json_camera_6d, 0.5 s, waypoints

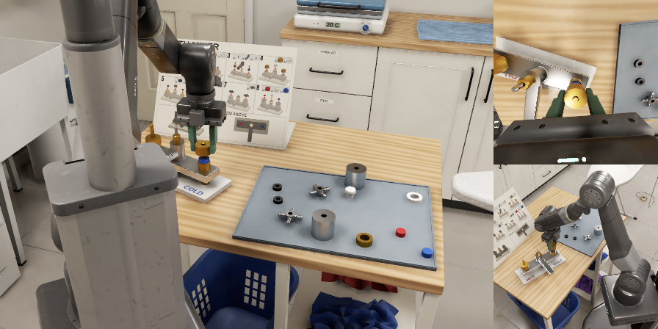R -108 -44 1287, 0 86 51, 97 13 -21, 39. Base. Camera 737, 0 -86 -51
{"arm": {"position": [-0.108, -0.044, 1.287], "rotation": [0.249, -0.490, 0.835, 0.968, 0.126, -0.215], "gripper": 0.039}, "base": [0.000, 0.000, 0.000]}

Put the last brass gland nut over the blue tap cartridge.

{"arm": {"position": [-0.108, -0.022, 1.300], "rotation": [0.249, -0.491, 0.835, 0.969, 0.126, -0.215], "gripper": 0.030}, "base": [0.000, 0.001, 0.000]}
